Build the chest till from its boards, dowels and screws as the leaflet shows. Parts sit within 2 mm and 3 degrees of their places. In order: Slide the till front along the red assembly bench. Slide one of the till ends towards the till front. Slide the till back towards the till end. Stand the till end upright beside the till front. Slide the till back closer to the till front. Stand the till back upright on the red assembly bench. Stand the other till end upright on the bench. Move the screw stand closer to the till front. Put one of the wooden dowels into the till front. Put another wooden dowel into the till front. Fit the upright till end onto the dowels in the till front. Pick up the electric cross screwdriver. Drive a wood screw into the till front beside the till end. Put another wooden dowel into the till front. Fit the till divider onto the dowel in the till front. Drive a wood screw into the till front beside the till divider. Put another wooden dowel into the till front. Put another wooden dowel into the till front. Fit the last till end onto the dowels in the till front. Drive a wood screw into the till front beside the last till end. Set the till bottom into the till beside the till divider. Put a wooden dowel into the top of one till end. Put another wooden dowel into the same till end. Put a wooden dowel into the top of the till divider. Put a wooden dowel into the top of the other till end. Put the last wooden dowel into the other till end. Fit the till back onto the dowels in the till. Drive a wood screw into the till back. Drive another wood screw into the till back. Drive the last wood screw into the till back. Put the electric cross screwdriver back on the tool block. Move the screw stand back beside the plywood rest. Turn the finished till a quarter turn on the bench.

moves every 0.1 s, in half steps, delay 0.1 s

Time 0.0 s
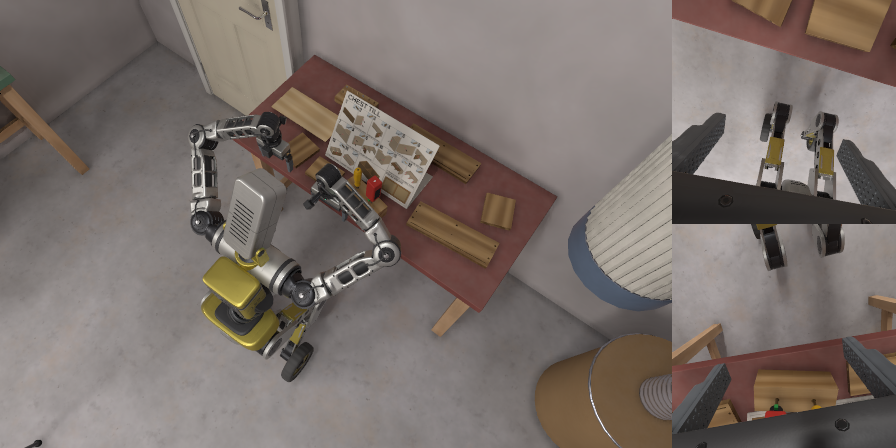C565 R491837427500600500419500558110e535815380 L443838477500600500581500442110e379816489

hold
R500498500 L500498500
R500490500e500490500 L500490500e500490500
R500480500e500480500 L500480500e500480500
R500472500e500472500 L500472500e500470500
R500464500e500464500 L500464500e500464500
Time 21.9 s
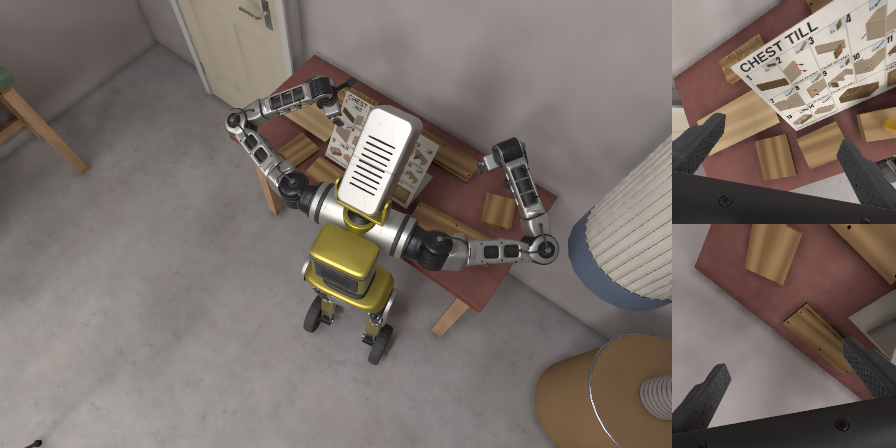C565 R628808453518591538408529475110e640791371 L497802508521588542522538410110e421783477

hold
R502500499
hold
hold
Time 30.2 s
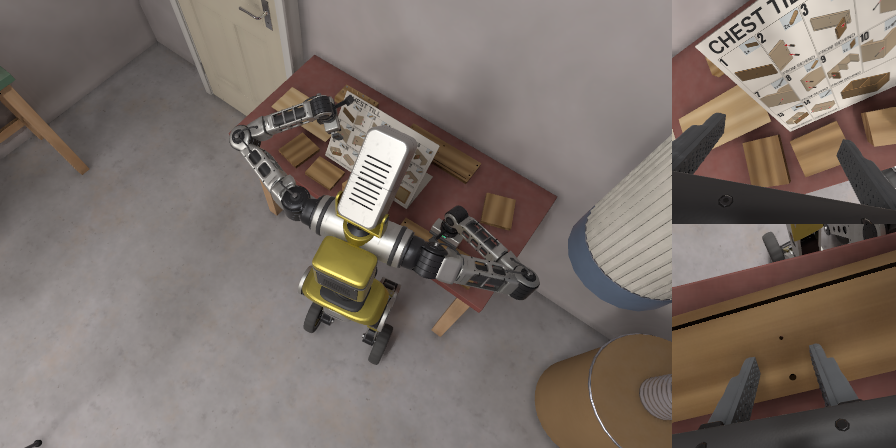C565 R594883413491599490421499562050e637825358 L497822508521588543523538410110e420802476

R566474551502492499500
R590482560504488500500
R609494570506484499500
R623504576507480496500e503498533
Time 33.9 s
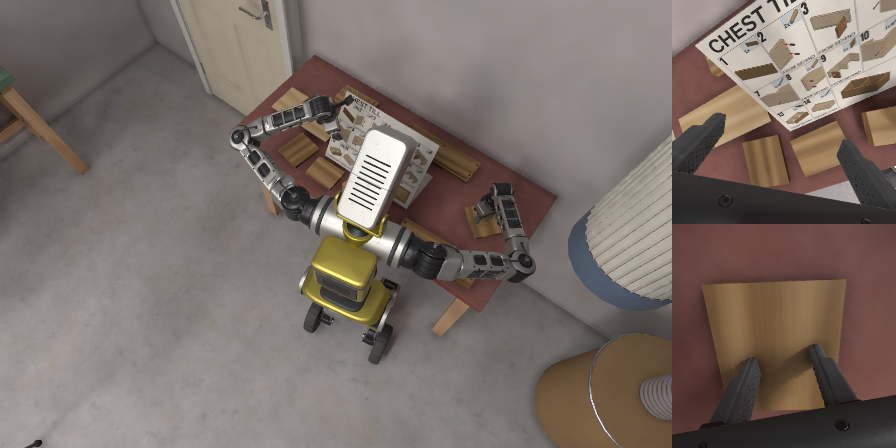C565 R636889442499600501411500454049e638826369 L496822508521588543523538410110e420802476

R459524466496458500500
R462524467498460501500
R464524471498462501500
R471522475498470501500
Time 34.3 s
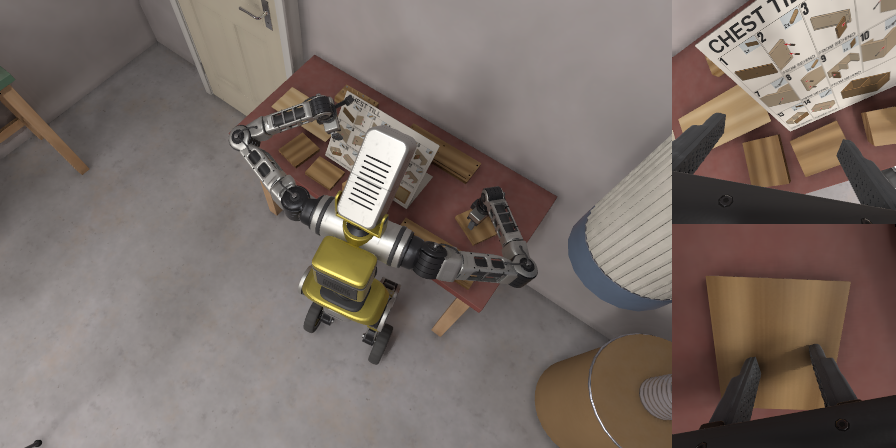C565 R628889437499600500429500430049e638825365 L496822508521588543523538410110e420802476

R480520482498480501500
R491510489
R499496494
R504470500
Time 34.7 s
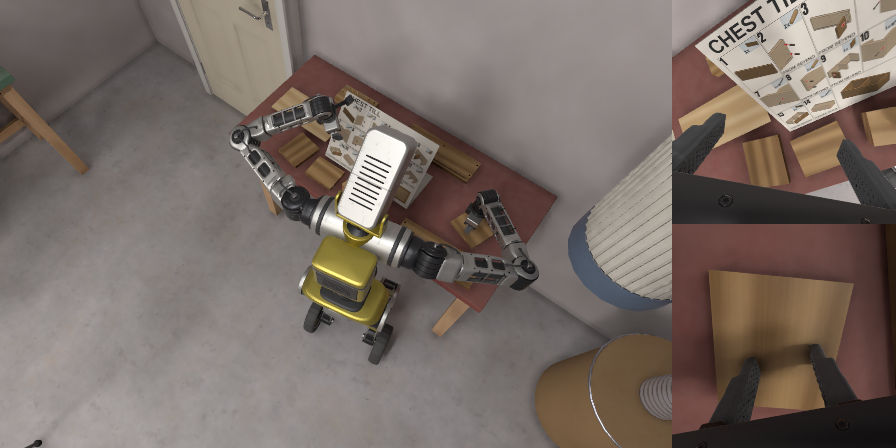C565 R625889435499600500437499422050e638825364 L497822508521588543523538410110e420803476

R507444503
R504442502
R500454500
R500476500
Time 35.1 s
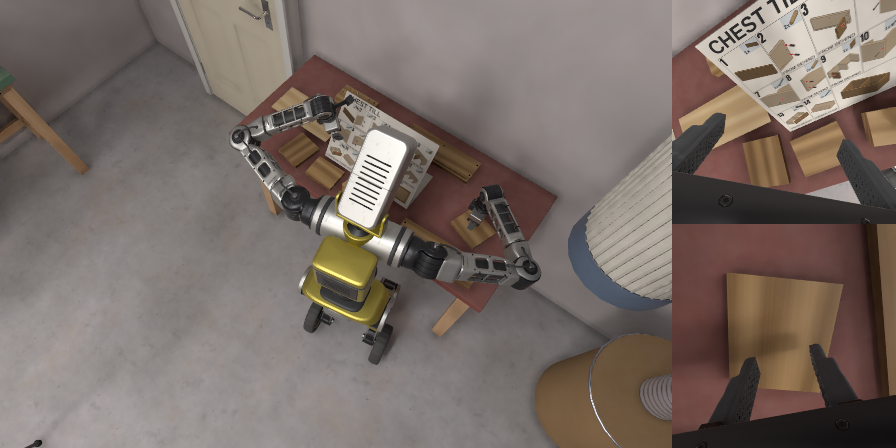C565 R626878435499600500437499422050e639821363 L497822508521588543523538410110e420802476

R500494500
R500500500
hold
R499502505502500499500
R493508535508508502500
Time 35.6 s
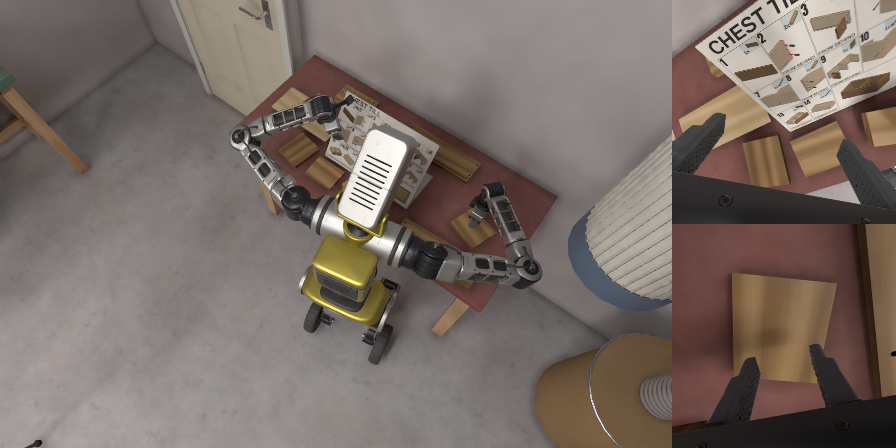C565 R626876435499600499437499422050e639821363 L497822508521588543523538410110e420802476

R482516574518520503500
R469520626530534508500e491532571
R458518670540544513500
R447512688545550517500
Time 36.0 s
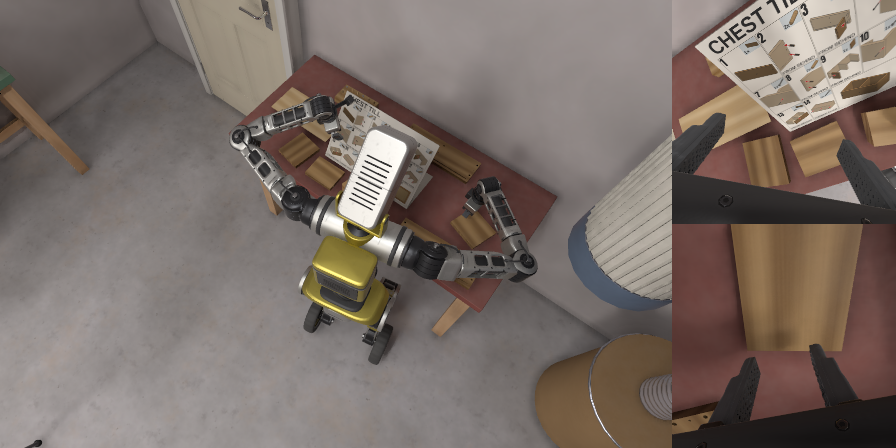C565 R622879451497599513426507433050e638826373 L497822508520588543523538410110e420803476

R441506689548550522500
R444500690549548527500
R450494681546546530500
R462492642539536526500
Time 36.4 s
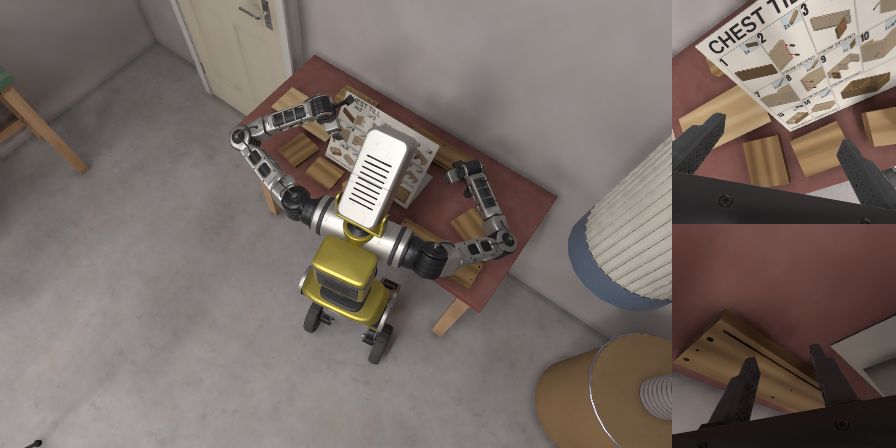C565 R610881493493587548406510468050e628837396 L497822508520588543523538410110e420803476

R478494595527524518500
R493496546515512510500
R498498513
R501500502
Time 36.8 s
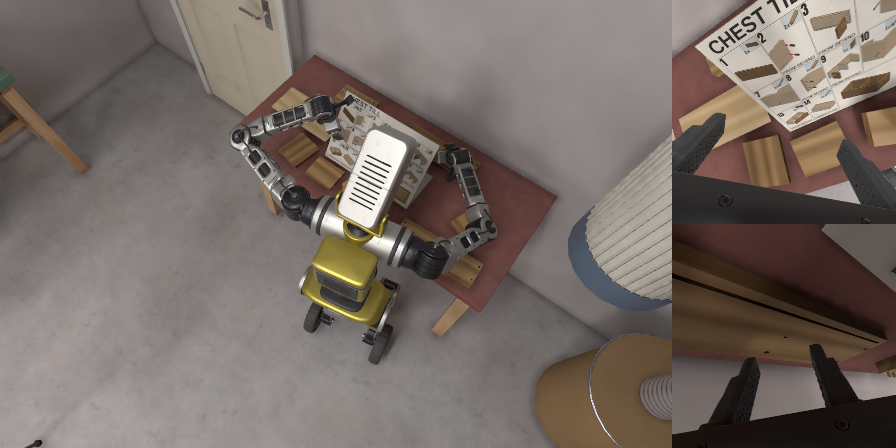C565 R605880515492575566401499488050e618842407 L497822508520588543523538410110e420803476

hold
hold
R500508504
R500516512
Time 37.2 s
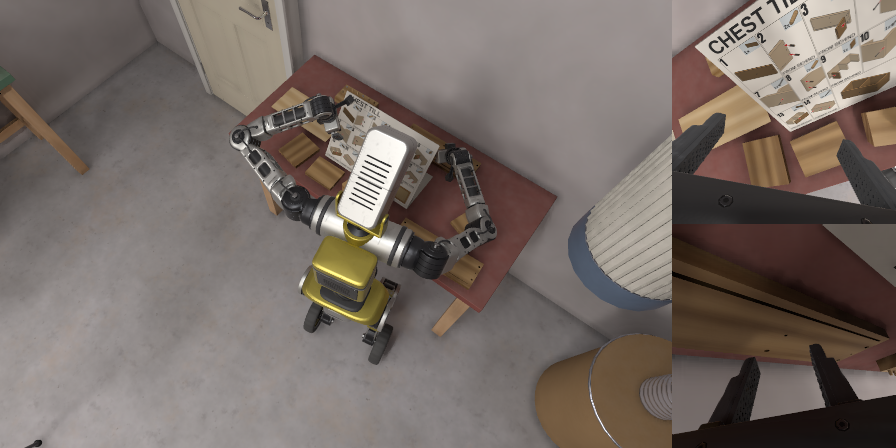C565 R605880516492574566401500488050e618842407 L497822508521588543523538410110e420803476

R497526523
R498532527500502500500
R498532524
R499528517
